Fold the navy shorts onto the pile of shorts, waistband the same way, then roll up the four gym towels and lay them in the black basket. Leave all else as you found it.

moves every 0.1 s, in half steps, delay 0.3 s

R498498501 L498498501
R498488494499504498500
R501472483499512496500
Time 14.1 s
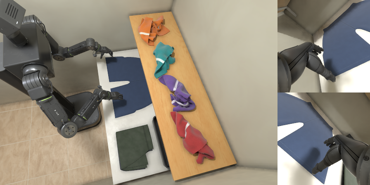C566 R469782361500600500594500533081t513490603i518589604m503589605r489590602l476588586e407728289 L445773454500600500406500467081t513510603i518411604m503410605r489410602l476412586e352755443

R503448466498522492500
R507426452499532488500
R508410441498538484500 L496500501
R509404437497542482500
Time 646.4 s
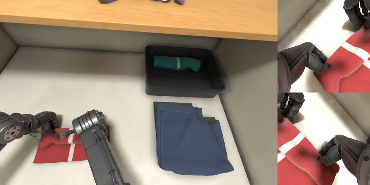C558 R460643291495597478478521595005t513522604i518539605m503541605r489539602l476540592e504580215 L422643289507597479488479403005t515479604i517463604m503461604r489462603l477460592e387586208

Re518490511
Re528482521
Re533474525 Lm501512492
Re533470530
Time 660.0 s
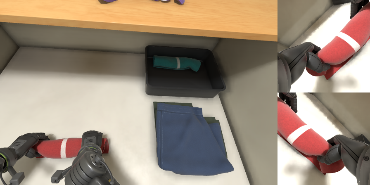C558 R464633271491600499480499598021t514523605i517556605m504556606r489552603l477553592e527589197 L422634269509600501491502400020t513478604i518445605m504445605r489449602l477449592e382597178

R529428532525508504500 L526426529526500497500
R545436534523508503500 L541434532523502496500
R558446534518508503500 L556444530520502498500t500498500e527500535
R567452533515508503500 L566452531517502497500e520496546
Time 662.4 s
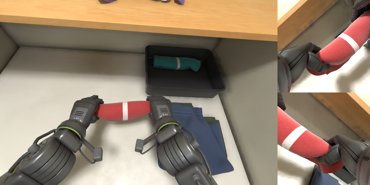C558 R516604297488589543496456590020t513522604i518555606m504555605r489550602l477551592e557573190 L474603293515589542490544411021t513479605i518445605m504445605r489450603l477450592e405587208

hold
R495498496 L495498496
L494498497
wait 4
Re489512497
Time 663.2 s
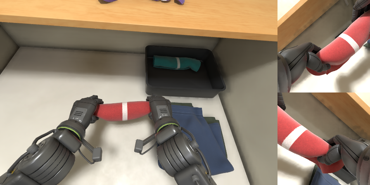C558 R516604297488590543496456590020t513522604i518555606m504555605r489550602l477551592e557573190 L474603293515589542490544411021t513479605i518445605m504445605r489450603l477450592e405587208

Re468536488
Re445558481
Re425570478
R499498498e412574479
Re401572483
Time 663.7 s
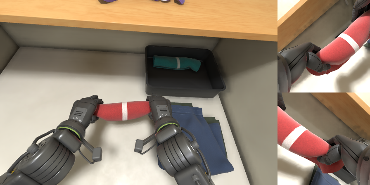C558 R516604297488590543496456590020t513522604i518555606m504555605r489550602l477551592e556574189 L474603293515589542490544411021t513479605i518445605m504445605r489450603l477450592e405587208

Re390566489
Re404550493 L499498498
R500500496
hold
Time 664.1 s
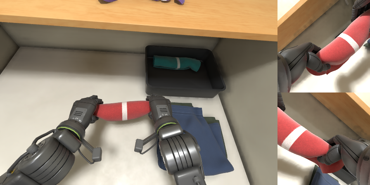C558 R516603297487589543496456590020t513522604i518555606m504555605r489550602l477551592e543586186 L473603293515589542490544411021t513479605i518445605m504445605r489450603l477450592e404587208

hold
R499498498
hold
hold
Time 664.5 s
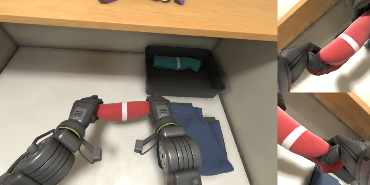C558 R516604297488590543496456590020t513522604i518555606m504555605r489550602l477551592e531592185 L474603293515589542490544411021t513479605i518445605m504445605r489450603l477450592e405587208

hold
B505500500
B515500499
Lm500501500 B528501498
B539501497
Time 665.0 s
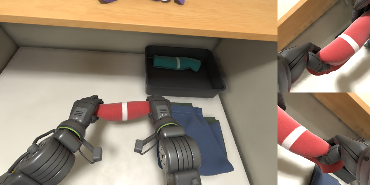C558 R516604297488590543496456590020t513522604i518555606m504555605r489550602l477551592e531592185 L474603293515589542490544411021t513479605i518445605m504445605r489450603l477450592e405587208

B546501496
B548501496
B546502497
B539502497
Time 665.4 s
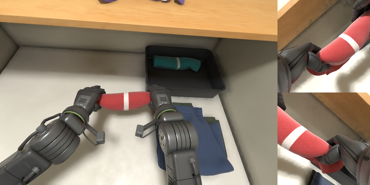C558 R517604309488589543497456590020t513522604i518555606m504555605r489550602l477551592e531592195 L475603305515589542489544411021t513479605i518445605m504446605r489450603l477450592e405587219

B528501498
B515500499
B507497499
B509489496
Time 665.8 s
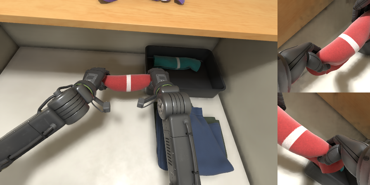C558 R518604327488590543497457590020t513522604i518555606m504555605r489550602l477551592e532592212 L476604324516589542488544411021t513479605i518445605m504446605r489450603l477450592e405587238

B518480493
B528471490
B536463487
B541456485
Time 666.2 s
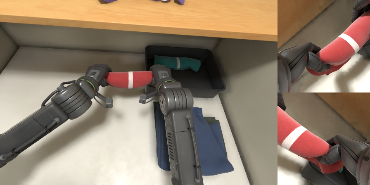C558 R521603329489589544498456590020t513522604i518555606m504555605r489550602l477551592e534592217 L479602326517589542488545411021t513479605i518445605m504446605r489450603l477450592e408587243

B544453484
B545452483
B544453483
B541456485
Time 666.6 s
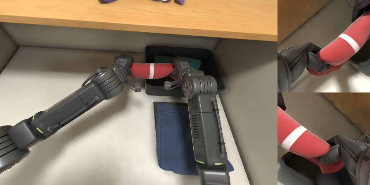C558 R544604343491590543501457590020t513522604i518555606m504555605r489550602l477551592e550592228 L502604342518589541485544411021t514479605i518445605m504446605r489450603l477450592e425587258

B537462487
B530470489
B521478492
B511488496
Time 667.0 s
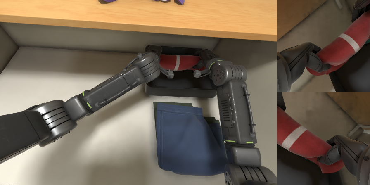C558 R572604354492590544506456590020t513522604i518555606m504555605r489550602l477551592e572592240 L530603355519589540480544412021t514479605i518445605m504446605r489451603l477450592e449587276

hold
hold
hold
hold
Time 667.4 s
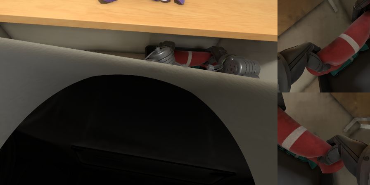C558 R584604359493590544507456590020t513522604i518555606m504555605r489550602l477551592e584592246 L541603361520589540479544413021t514479605i518445605m504446605r489451603l477450592e461587285

hold
hold
hold
hold
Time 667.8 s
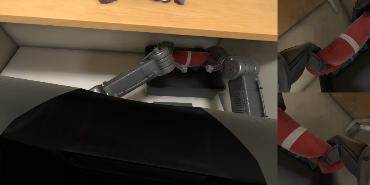C558 R583604359493590544507456590020t513522604i518555606m504555605r489550602l477551592e584592246 L540603361520589540479544413021t514479605i518445605m504446605r489451603l477450592e461587285

hold
hold
hold
R501506497497500499500 L501506497498500501500
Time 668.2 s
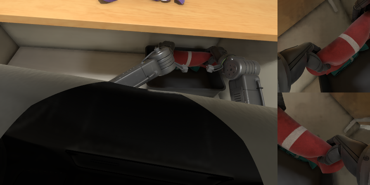C558 R583604359493589544507456590020t513522604i518555606m504555605r489550602l477551592e584592246 L540603361520589540479544413021t514479605i518445605m504446605r489451603l477450592e461587285

R502514496496500500500 L500514496497500502500
R505526497493498499500 L501528495492500502500
R506536499490498499500 L503536494490502503500
R506542499488498500500 L506542494488502502500
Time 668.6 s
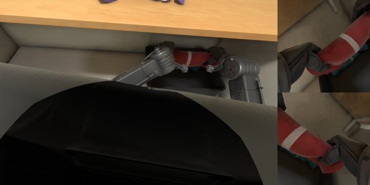C558 R583604359493590544507457590020t513522604i518555606m504555605r489550602l477551592e584592246 L541604361520590540479544413021t514479605i518445605m504446605r489451603l477450592e461587285

R506544499488498500500 L504544495489502504500
R503544498488498500500 L502544496488500502500
R502544499488498500500 L499546498489500504500
R499544498487498498500 L499546498488500502500
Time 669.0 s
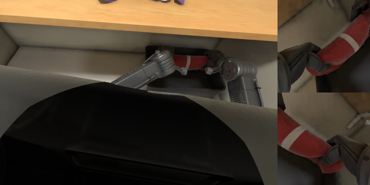C558 R584610359493592539506462592020t513522605i518555606m504555605r489550602l477551592e585591247 L542610360519592535477538410021t514479605i518445605m504446605r489451603l477450592e463587285

R499544498486498499500 L499546498488502502500t499497499e502490515
R497544499487498501500 L499544498488502502500e498484524
R498544501487498501500 L496544500489502504500e499484523
R498544501487498501500 L496546500486502503500e505486518
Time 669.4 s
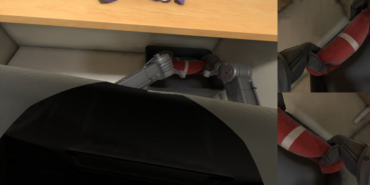C558 R585618359493594532505468595020t513522605i518555606m504555605r489550602l477551592e585591248 L542618360517594528477532408021t514479605i518445605m504446605r489451603l477450592e465587284

R498544501487500498500 L496546500486502503500e508484518
R498544504488500500500 L498544504488502502500e509480525
R499542510 L499542510492500502500e510476529
R499538519493500499500 L498538517494500501500e514472533
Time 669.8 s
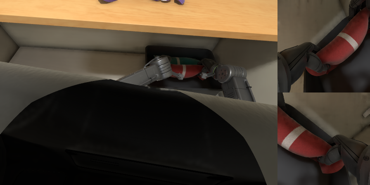C558 R585626359492597525504475597021t513522605i518555606m504555605r489550602l477551592e585590250 L542625360515596522475525406021t514479605i518445605m504446605r489451603l477450592e465585287

R499534526 L498536524e519468533
R499530531 L497532532e523464533
R498528533 L497528534e529462532
R499524535 L496526537e536460528
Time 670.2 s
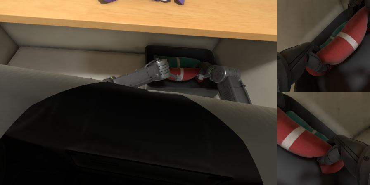C558 R585633361492598520504480598020t513522605i518555606m504555605r489550602l477551592e584589254 L542633361514598517474520405021t513479605i518445605m504446605r489451603l477450592e466582291

R498522538 L497522539e548458523
R497518536 L497520536498500501500e557458516
R500516532 L497514534e561460509
R498512524 L497510527e559464503
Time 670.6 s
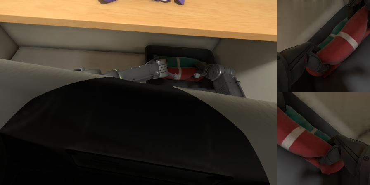C558 R585638366492598519504481598020t513522605i518555606m504555605r489550602l477551592e582587261 L542638367514598516474519405021t513479605i518445605m504446605r489451603l477450592e470576296

R498508517 L497506518e553470500
R499502510 L496502509
L496500505502500499500
hold
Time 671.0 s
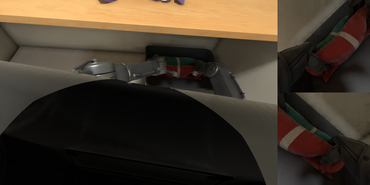C558 R585641372492598519504481598021t513522605i518555606m504555605r489550602l477551592e580583268 L543641373514598515474518405020t514478605i518445605m504446605r489451603l477450592e479570298

hold
hold
hold
Rt499501500i500501500m500502500r500501500l500502501 L495498496t499499500i499500500m500499500r500499500l500498500
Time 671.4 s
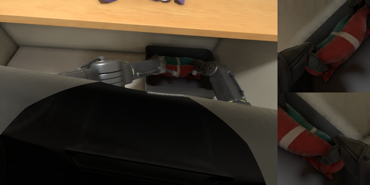C558 R585641373492598519504481598021t513521605i518555606m504555605r489550602l477551592e579582271 L542641374514598516474519405020t514478605i518445605m504446605r489451603l477450592e483567298

R498498497t499495500i500507500m500508500r500510501l499511502 L496498493t499506501i500493501m500492501r500490500l499490502
R497498495t499487500i500515500m500515500r500516501l499517501 L495498491t499513500i500485500m500484500r500482500l499483501
R498496492t499486500i500515500m500516500r501517500l500519499 L497496490t499515500i500484500m500484500r501480499l499481500
R497494490t500487500 L498494488m500489499l501487499e483500507
R499494489t500494500r500509499l501508498 L496494489r500492499l502493499e484500509
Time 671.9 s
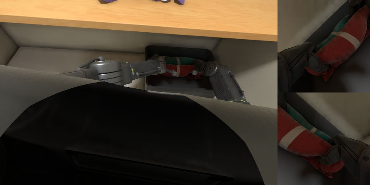C558 R585641373492598519504481598028t513519605i518560606m503560605r489556603l476558594e579582271 L542641374514598516474519405028t513481605i518441606m504441606r489445603l476444593e483568298

R497494490 L497494490l501496499
L496496493
Rr500501500 L497496495
Rt500504500m500499500r500496500l500495500 Li500499500r500502500l500501500
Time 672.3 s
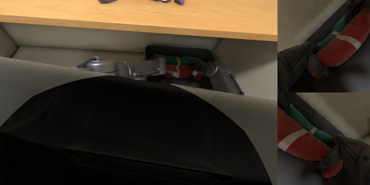C558 R585641372492598519504481598055t512505605i518572606m503573605r490572602l476574592e580583269 L542641373514598516474519405054t513494605i518427606m504427605r489428602l477427592e479568299

Rt501511500i500497500m500497500r500495500 Lt500493500i500502500m500502500r500505500l500505500
Rt501517498i500493499m500495499 Lt501487499i500506500m500504500
Ri500493499m500495499r500496500l500497500 Lt501483498i500509499m500505499
Ri500494499m500494499r500493500l500494500 Lt501488498i500508499m500506499r500505500l500504500
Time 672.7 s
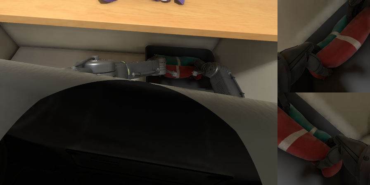C558 R585640371492598519504481598053t512507605i518572606m503573605r489571602l477572592e580584268 L542640372514598516474519405055t513495605i518427606m504427605r489428602l477427592e478569299

Rt500502500i500495500m500494500r500492500l500492500 Lt500494499i500506499m500506500r500508500l500507500
Rt500499500i500497500r500493500 Lt499500500m500506501r500508500l500508500
Rt500498501m500497501r500495500l500496500 L497496495r500506500l500506500
Ri500499500m500498500r500496500l500497500 Lt499502500m500503500r500505500l500504500
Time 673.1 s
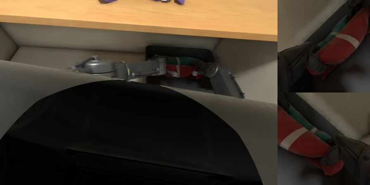C558 R585640371492598519504481598032t513521603i518565605m504566604r489565602l477566591e580584268 L542640372514598516474519405032t514479603i518435605m504433604r489433602l477432592e478569299

Rl500497500 Lt500501501l500503500
Lt500501501
Ri500499500m500499500r500499500 Lr500502500
Rt499500500r500499500l500499500 Li500501501m500501500l500501500
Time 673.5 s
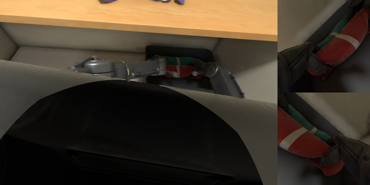C558 R585640371492598519504481598031t513519604i518563605m504562605r489558602l477560591e580584268 L542640372514598516474519405031t513481604i518437605m504438605r489441602l477440592e477569299

Lr500502500l500501500
R498492497 L496492498
R499484498503500501500r500499500l500499500 L497484499502500499500i500502500m500501500r500502500l500501500
R499470498504500500500 L497470499504500500500m500502500l500502500e477494516
R497458499506500499500 L496458498506500499500e465490523
R496448498507500501500 L495448496508500498500r500502500
R498444497509500500500 L495446496508500498500t500498500i500501500
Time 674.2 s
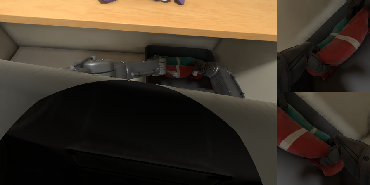C558 R585640371492598519504481598031t513518604i518563605m504561605r489557602l477558591e580584268 L542640372514598516474519405031t513482605i518438606m504439605r489444602l477442592e477569300

R499444494512500500500 L496444493510498497500
R500444491513500499500 L498444492511498496500
R498446488513502499500 L498444488513498495500i500501500m500501500l500501500
R497444486514502501500 L498446485513500495500
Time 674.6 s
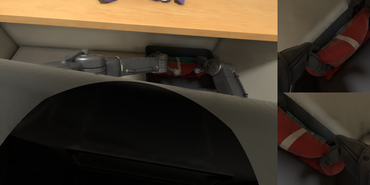C558 R585633371492597523504477597031t513518604i518562605m504561605r489557602l477558591e582585265 L542633372514597520474523406030t513482605i518439606m504441605r489445602l477444592e470568303

R496446481514502501500 L496446481514500497500i500502500r500502500
R497446479513500499500 L496448477512500498500m500501500l500501500e470496508
R497452474512500500500 L497452474511498496500t500498500e474494508
R499456473509500500500 L497458474510498497500m500501500e478496506
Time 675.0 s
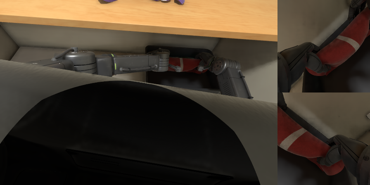C558 R585624370493595530505470595031t513518604i518562605m504561605r489557602l477558591e583587260 L542624371516595526476530408029t513482605i518440606m504441605r489445602l477444592e464568305

R498464476509500500500 L498464476m500501500
R498474480 L498472480506500499500t500497500r500502499l500501500
R498482485504500500500 L498480485i500502500m500501500
Lm500502500
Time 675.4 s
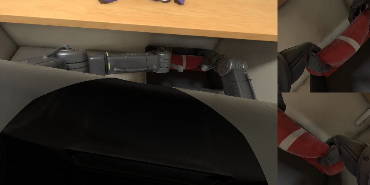C558 R585616367493593536505464593031t513518604i518562605m504561605r489557602l477558591e584589255 L542616368518593533477536410028t513482605i518441606m504442605r489446603l477445592e459567306

Lt500497499l500501500
Li500502499m500502500r500502500
Ll500501500
hold
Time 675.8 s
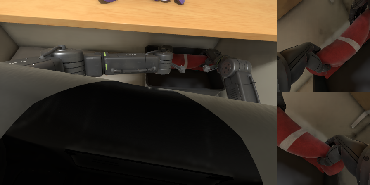C558 R585613365493592539505461592031t513518604i518562605m504561605r489557602l477558591e585590252 L542612365518592535477539411026t513481605i518442606m504443605r489447602l477446592e457568306

Li500501500
hold
hold
L497500499
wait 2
L499498498
hold
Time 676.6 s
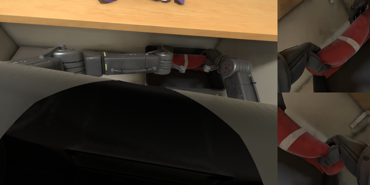C558 R585613365493592539505461592031t513518604i518562605m504561605r489557602l477558591e585590252 L542612365518592535477539411025t513481604i518443605m504444605r489448602l477447592e457568306

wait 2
R498502492498500501500 L498502492497500499500
R498508485496500500500 L498510485
R499518478493500499500 L496520477494500501500
R499526473491500500500 L499526473492500502500
R497534474488500500500 L498534476489500504500
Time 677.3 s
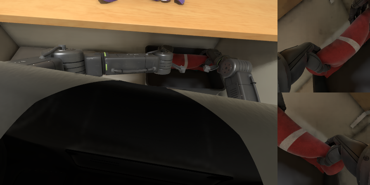C558 R585613364493592539505461592031t513518604i518562605m504561605r489557602l477558591e585590252 L542613365518592535477539411025t513481604i518443605m504444605r489448602l477447592e457568306

R497538479487498501500 L498538480486502503500
R497542486486498499500 L498542485486502503500
R498544492484498500500 L497544490486502503500
R497546495484498500500 L499546494486502503500
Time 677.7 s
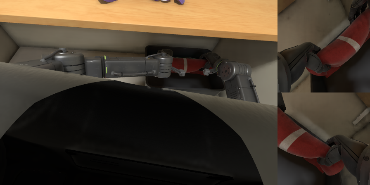C558 R585617361493593535505465594031t513518604i518562605m504561605r489557602l477558591e585590249 L542617362517593531477535409025t513481604i518443605m504444605r489448602l477447592e457569305

R498546497484498500500 L498546497484502504500e521498497
R498544501488500500500 L498544501486500503500e524498498
R498542508490500499500 L498542508490500503500e527498499
R498538517493500499500 L497540518494500501500e530498497
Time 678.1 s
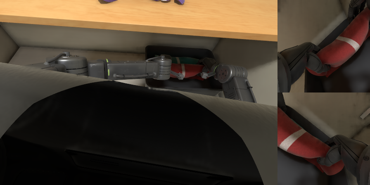C558 R585624359492596527504474596031t513518604i518562605m504561605r489556602l477558591e585590250 L542624360515596524475527407025t513481604i518443605m504444605r489448602l477447592e459571303

R499534526 L498536524496500500500
R499532531 L497532532
R498528533 L498528533
R497526536 L497526536500500500500
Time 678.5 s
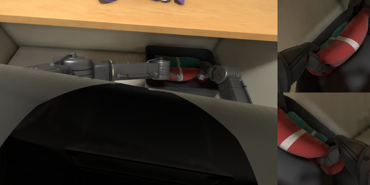C558 R585632360492598520504480598031t513518604i518562605m504561605r489556602l477558591e584589254 L542632361514598517474520405025t513481604i518443605m504444605r489448602l477447592e463571303

R498522538 L498522538
R497520536 L497520536
R498514533 L498514533
R499510526 L499510526
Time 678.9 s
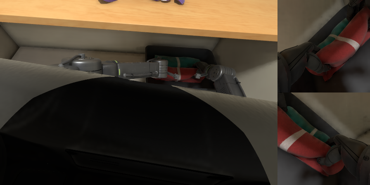C558 R585637366492598519504481598031t513518604i518562605m504561605r489556602l477558591e582587261 L542637366514598516474519405025t513481604i518443605m504444605r489448602l477447592e469570302

R499506519 L497506518
R499502510 L496502509
hold
R498498501 Lt499497500
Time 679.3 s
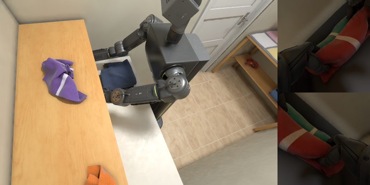C560 R396736404485598485407481468031t512518604i518562605m504561605r489556602l477558591e494679437 L410736364480598507598519510025t513480604i518443605m504444605r489448602l477447592e501664330

hold
R502498498
hold
Rt500498501i500502501m500502501r500502500l500503501 Lt499500500i500498500m500498500r500498501l499497500
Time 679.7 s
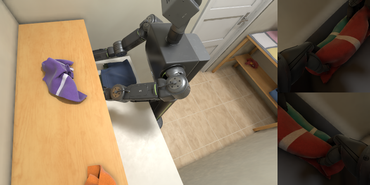C560 R394737404485598485407481468031t512518604i518562605m504561605r489556602l477558591e492678436 L409737363480598507598519510025t513480604i518443605m504444605r489448602l477447592e501663334

R506498499t500487502i500512502m500513502r500515502l500512501 L506498499t499512501i500486502m500485502r500484503l498485501
R508498501t500476500i500521501m500523502r500522502l499521498 L510498501t499525500i500476501m500476502r501475502l499475498
R510496502502500498500t500476498i500522498m500525499r500523500l500524494 L512496500500500498500t500528498i500475499m500474500r501472500l500471494
R512494502i500514497r500517498 L514494502i500482497m500480498r501481498l500482495
R512494502r500513498l501509496 L516494502r500486497l501489495
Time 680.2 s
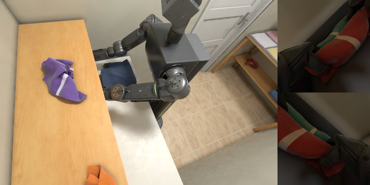C560 R394737404485598485407481468039t512514606i518566606m504565606r489561603l476562593e492678435 L409737363480598507598519510031t513483605i518438606m504440606r489443604l476443593e501663334

R514496502l500504498 L516494502
R512496502500500498500m500501500r500504499 L514496502
R512496502 L512496502502500498500
hold
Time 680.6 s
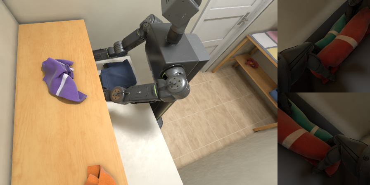C560 R396736404486598486407482468081t512491604i518587605m503589605r489586603l476586587e493679436 L410736364481598507598518510081t513510604i518412605m503412606r490415603l476415587e501664331

R508496501 L508496501
hold
hold
hold
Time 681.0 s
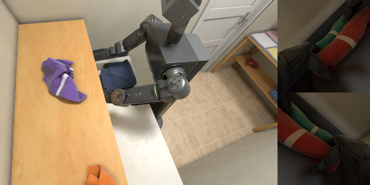C560 R397736405486598486407483468081t512490603i518588605m503590605r489590602l476588586e495680438 L412736364482598507598517511081t513511603i518411604m503411606r489411602l477413586e501664328

hold
R502488498500500502500 L504488499500500502500
R504476499 L504476499499500504500
R504460499499500506500 L504460497499500506500
R506450499497500507500 L506450497499500508500
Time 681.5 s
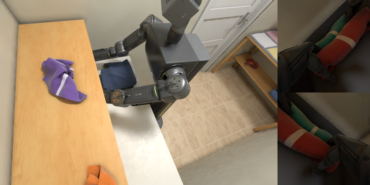C560 R397736405487598486407483468081t512490603i518588605m503590605r489590602l476588586e495680438 L412736364482598507598517511081t513511603i518411604m503411606r489411602l477412586e502665328

R506444499497500509500 L506444499499500510500
R506442501496500511500 L508442501499500510500e497492456
R510442501496502513500 L510442501500500512500e498492460
R512442502494502513500 L514444502500500512500e500492460
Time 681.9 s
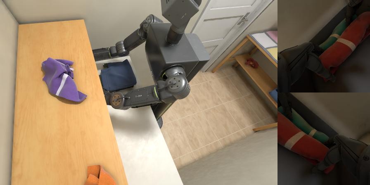C560 R398731405484598485407480468081t512490603i518588605m503590605r489590602l476588586e497681440 L412731364480598506597520511081t513511603i518411604m503411606r489410602l477412586e502665323

R517444504494502513500 L517444504500498514500
R521444507496500513500 L521444505498498514500
R525446506496500513500 L523446505498498512500
R527448508496500511500 L527448508500500512500
